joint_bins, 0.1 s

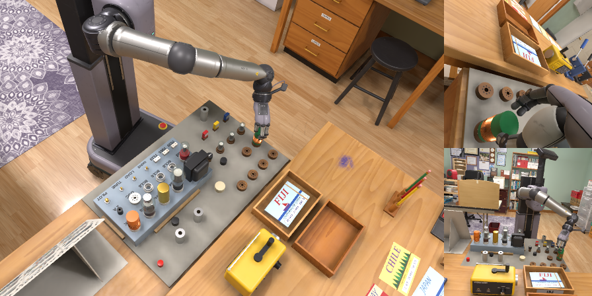R joints 102 4 53 62 -96 -80 117, 613 -51 94, 0 0 -100, 51 -86 0, 38, tips 13 16 104, 20 66 105, 5 66 105, -9 34 55. Torso joints 685. Base. Camera 733 -843 1089, -17 54 -82, 89 44 11

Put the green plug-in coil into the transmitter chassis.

127 127 127 127 128 129 128 97 128 122 129 128 130 129 128 131 129 128 128 130 128 128 128 128
